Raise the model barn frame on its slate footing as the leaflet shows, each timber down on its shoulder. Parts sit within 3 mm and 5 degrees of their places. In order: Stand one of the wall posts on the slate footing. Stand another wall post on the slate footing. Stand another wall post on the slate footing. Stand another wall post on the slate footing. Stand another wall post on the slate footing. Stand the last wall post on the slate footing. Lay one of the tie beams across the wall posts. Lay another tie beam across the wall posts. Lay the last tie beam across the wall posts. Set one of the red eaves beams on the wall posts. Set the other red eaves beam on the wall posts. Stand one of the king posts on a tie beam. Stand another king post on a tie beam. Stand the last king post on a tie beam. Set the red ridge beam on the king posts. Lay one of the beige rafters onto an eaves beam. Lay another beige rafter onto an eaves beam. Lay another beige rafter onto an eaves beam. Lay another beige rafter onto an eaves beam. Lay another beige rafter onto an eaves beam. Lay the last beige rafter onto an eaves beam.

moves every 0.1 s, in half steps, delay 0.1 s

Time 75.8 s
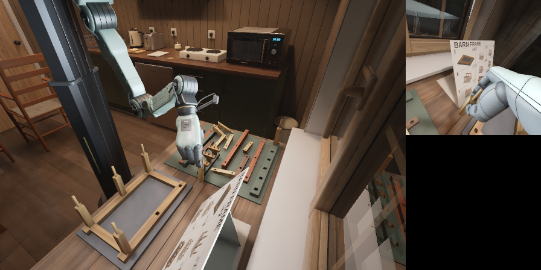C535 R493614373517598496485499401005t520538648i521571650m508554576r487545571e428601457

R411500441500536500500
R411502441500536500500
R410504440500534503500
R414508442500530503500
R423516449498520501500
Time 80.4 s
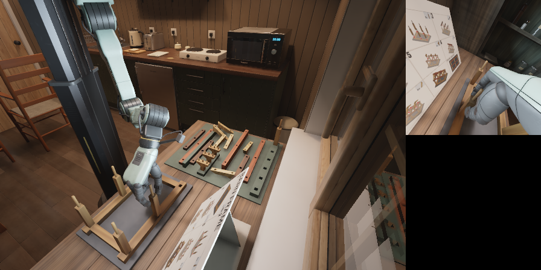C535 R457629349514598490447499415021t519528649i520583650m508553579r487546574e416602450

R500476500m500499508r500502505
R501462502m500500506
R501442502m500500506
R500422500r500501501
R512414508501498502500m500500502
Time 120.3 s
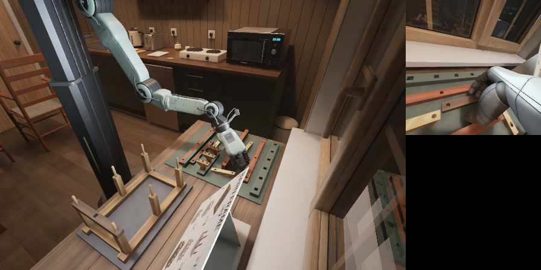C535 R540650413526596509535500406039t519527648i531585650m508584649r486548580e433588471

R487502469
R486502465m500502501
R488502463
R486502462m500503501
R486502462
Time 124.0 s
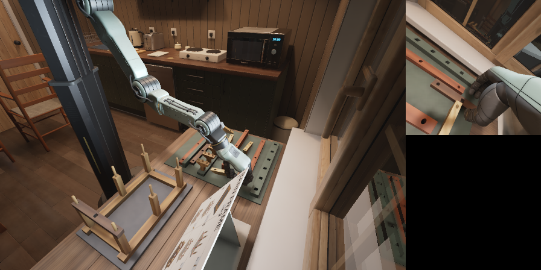C535 R531649386499600500587501451034t519529648i531581650m508582650r486548580e438577450

R500528500t500504501i500494500m500494500
R498518501t500504500i500494500m500494500
R498508501t500506500i500493500m500494500
Rt500507500i500493500m500494500
Rt500501499i500498499m500494499
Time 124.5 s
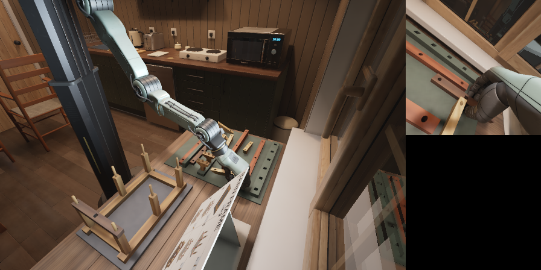C535 R531654385500600500587500451021t519534649i531574651m508574650r486548580e439577450

Rt501508497i499495498m500497498
Rt502522493i498489496m499492496r500501497
Rt503534488i497484494m499487493r500500496
R498494501t504535486i497482493m499485492
R498486501t504534487m499484492r500500497
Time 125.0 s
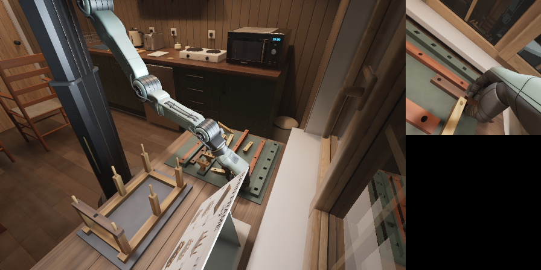C535 R531654386500600500587500451016t519537648i531571650m508572650r486548576e438577450

R502472499r500500497
R500466500i496482493r500500497
R500468500r500501497
R500476500r500501497
R503486500
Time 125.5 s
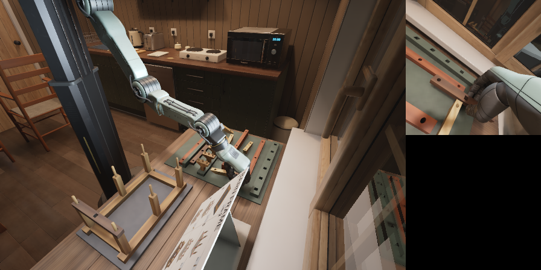C535 R531647386500600500587500451016t519537648i531571650m508572650r486549572e437578451

R501494502r500501497
R500498500
hold
Rr500496501
hold
Rr500497502
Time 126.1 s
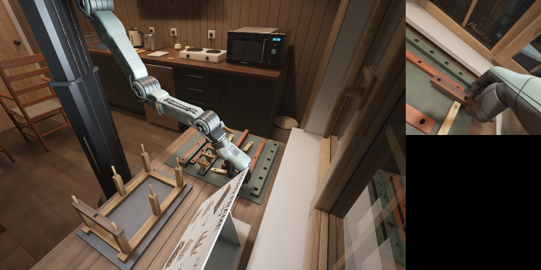C535 R531646386500600500587500451016t519537648i531571650m508572650r486546570e437578451

Rr500498501
Rr500499501
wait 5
R497484500500502500500
R492466499500504500500
R478446495500510500500
R460434489500518500500
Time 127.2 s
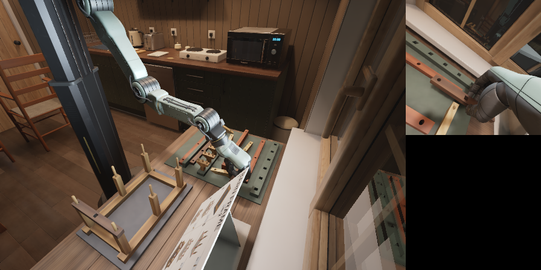C535 R531642385500600500586500450016t519537648i531571650m508572650r487545571e436579452

R446432485500528500500
R435438484503534500500
R428446482503536500500
R425450479501538502500
R424454481501538502500
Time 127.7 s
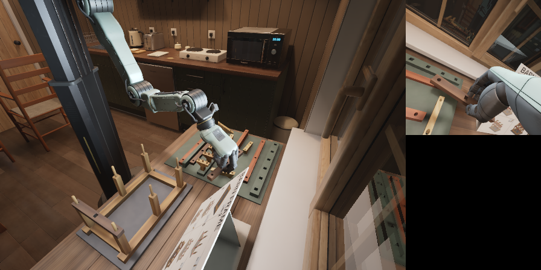C535 R513624381501600501568500426016t519537648i531571650m508572650r487545571e426587457

R422458479500538500500
R419460479500538500500
R418462480501538502500
R419462479501538502500
R419464479500538500500
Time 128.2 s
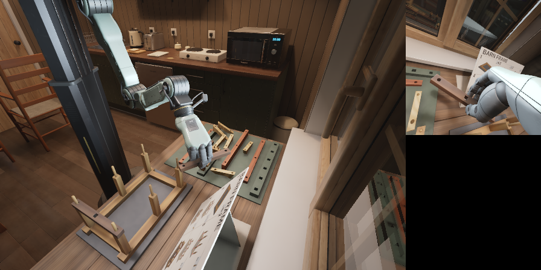C535 R492612376503600500537499407016t519537648i531571650m508572650r487545571e420590459

R418464477500536500500
R417462479501536502500
R418462480501538502500
R419464479500538500500
R417466479500538500500
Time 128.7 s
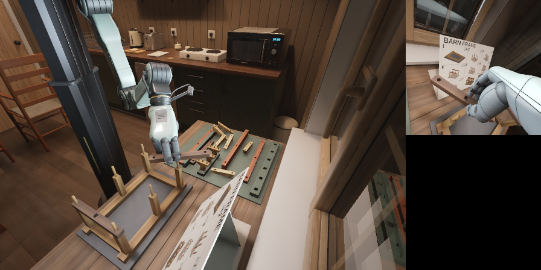C535 R470602370504600499503499400016t519537648i531571650m508572650r487545571e416591457

R417468479500538500500
R415472477500538500500
R413482477501538502500
R411498478501538502500
R414516478500534500500
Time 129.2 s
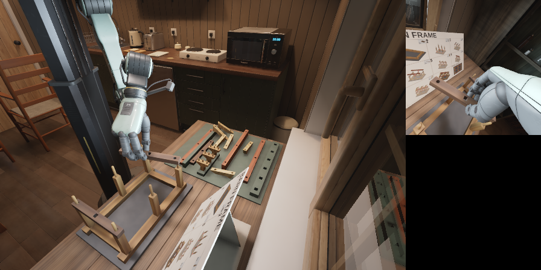C535 R446595365505600498468500405016t519537649i531571650m508572649r486545571e412590454

R436544483498526501500
R463562490498516501500
R483556496
R496536501
R501518502
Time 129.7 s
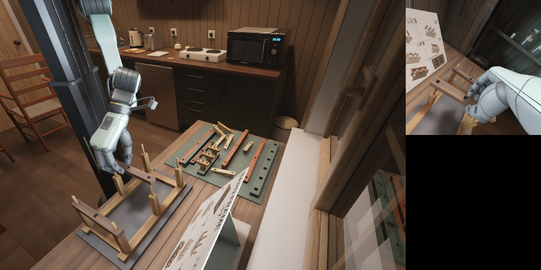C535 R434606361505600497452499412016t519537649i531571650m508572649r486545571e407593458

hold
R500500500
hold
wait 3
R500498500500506500500
R502496499500510500500
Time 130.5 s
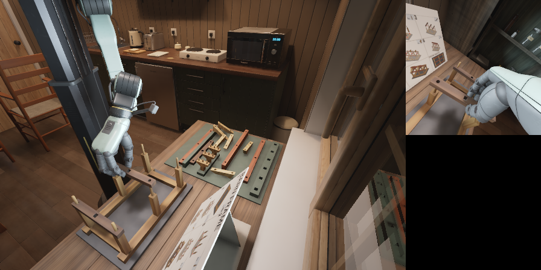C535 R434609361504600496451499413016t519537649i531571650m508572649r487545571e407593458

R502500499
R500506500
R500510500
R500512500
R500510500
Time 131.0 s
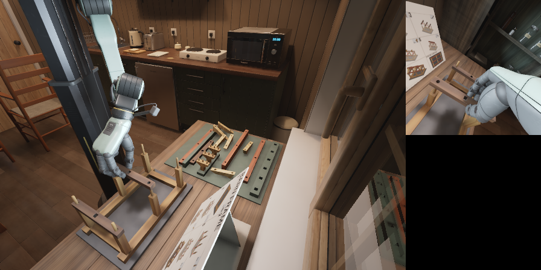C535 R434610361504600496449499414016t519537649i531571650m508572649r486545571e407593459

R500508500
hold
hold
hold
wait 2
R500510500
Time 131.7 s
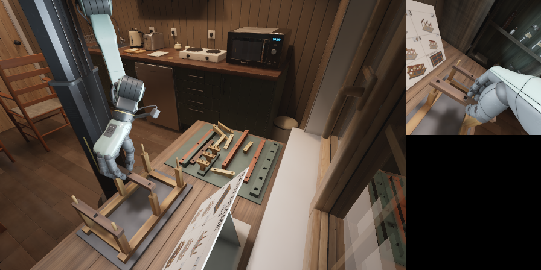C535 R434611361504600496449499414016t519537649i531571650m508572649r486545571e407593459

R498522501
R500534503
R500538500
R500534500
R500524500
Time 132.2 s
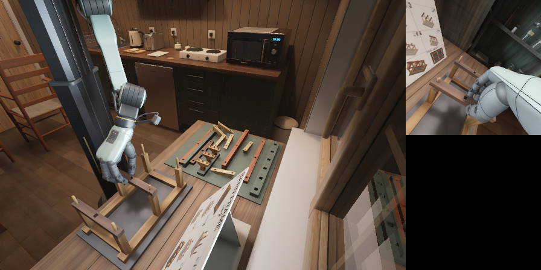C535 R434619361504600496449499414016t519537649i531571650m508572649r486545571e405595462

R500518500
R500512500
hold
R501506502500500500500
hold
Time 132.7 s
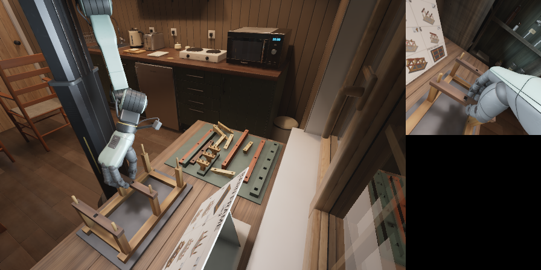C535 R434622361504600496449499414016t519537649i531571650m508572649r486545571e405595463

hold
Rt503526491i498487495m499488494
R500504500t501509498i499495499m500496499
Rt500499500i500501500m500501500
hold
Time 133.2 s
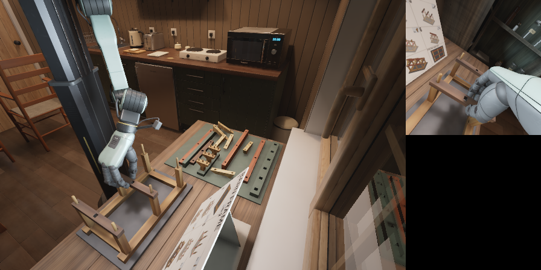C535 R434622361504600496449499414018t519535649i531571650m508572650r486545571e405595463

Ri500501500m500501500
Rt500500499i500501500m500501500
Rt500498500i500503500m500503500
R500498500t500494500i500509500m500507500r500501503
R500490500t501492500i499511500m500510500r500502505
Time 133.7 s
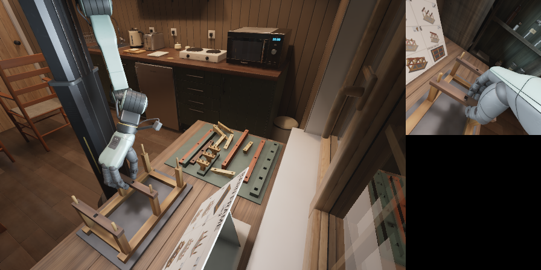C535 R434623361504600496449499414026t519532649i531576650m508577650r486545572e405595463

R501482502t501494500r500501505
R505472506t500498500m500505500r500502505
R514466517r500501504
R532468541500498497500t500501500r500501503
R550476562502498496500
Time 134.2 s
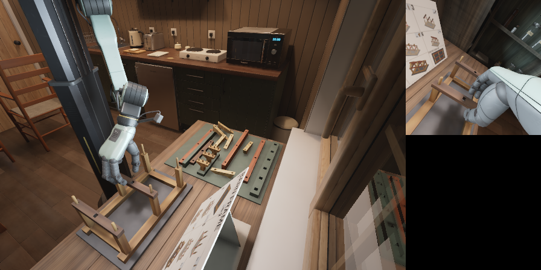C535 R438615366505600496449499414039t519527649i530585650m508585650r486548579e406595463

R560484575500496494500
R565492581502496493500
R565500584502496493500
R567502582504494492500
R567504582504494492500
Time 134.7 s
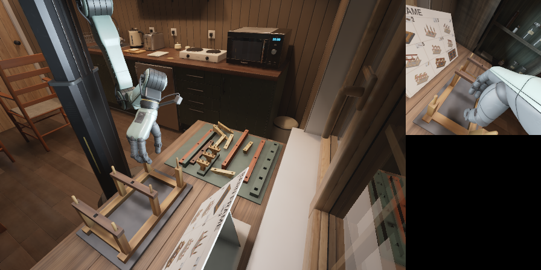C535 R456613387512599496453502412039t519527649i530585650m508585650r486548580e407597473

R567506582504496492500
R567506582502496490500
R565506584502494490500
R565506584504494492500
R567506582504494492500
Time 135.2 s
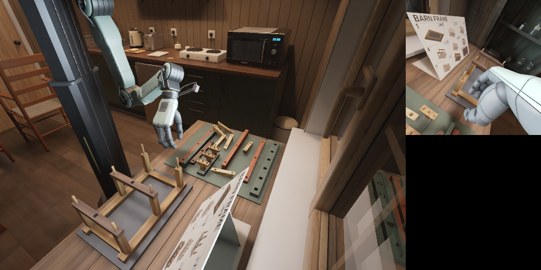C535 R474614410519598498457507410039t519527649i530585650m508585650r486548580e408598480

R568510581504494492500
R567516582504494492500
R567524582504494492500
R564532579504494492500
R559544573504494492500
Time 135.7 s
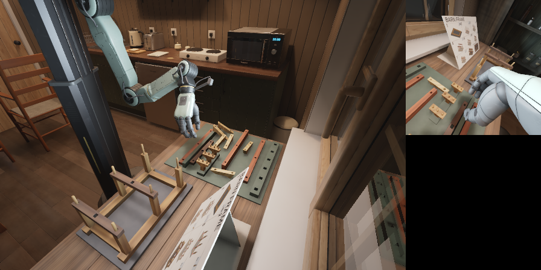C535 R493620432526597501462511408039t519527649i530585650m508585650r486548580e411598485

R551558564504494492500
R536570546502496493500
R523572528
R510556512
R503538503
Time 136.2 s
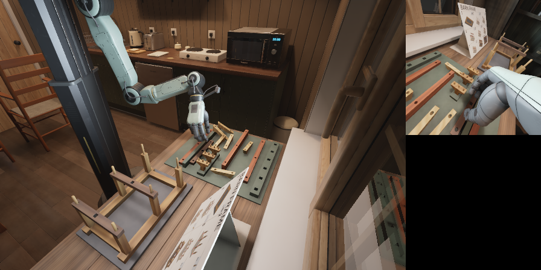C535 R502636443530595503465513407039t519527649i530585650m508585650r486548580e409598488

R499518498
R499504498
hold
hold
hold
R500512500
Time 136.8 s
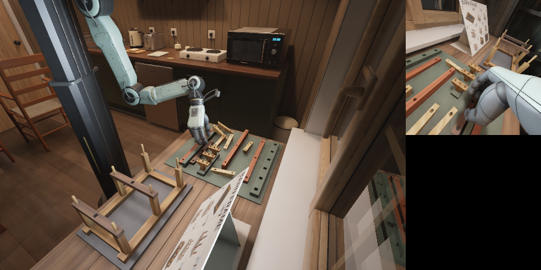C535 R502639443530595503465514407039t519527649i530585650m508585650r486548580e409599488

R500524500500498497500
R500534500
R500538500
R500532500
R500522500
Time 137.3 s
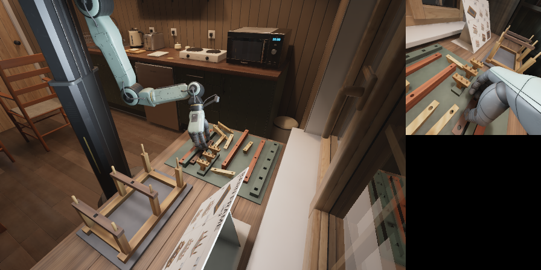C535 R502647443531595503466514407039t519527649i530585650m508585650r486548580e407599488

R498516501
R500510500
R500504500
R499502498
R493502488
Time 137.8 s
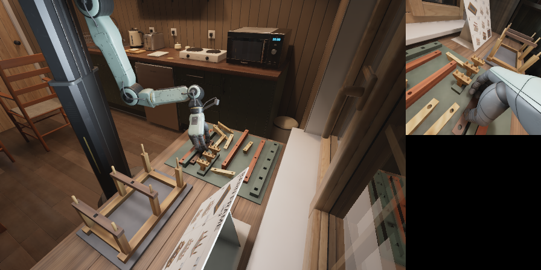C535 R502649443531595503467514407038t519527649i530585650m508584649r486548580e406599488

R488502476
R484500469
R482500463m501502501
R482500463m501503501
R482500463
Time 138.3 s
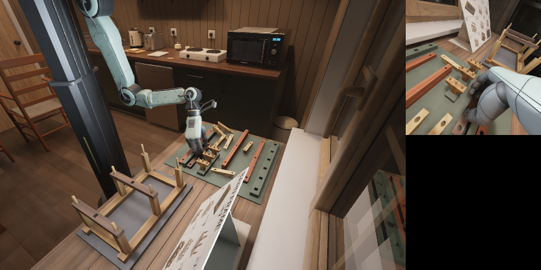C535 R498649436531595503467514407038t519527649i530585650m508584649r486548580e404599488

R482502463m500503501
R482502466
R484502472
R488502476
R492502481
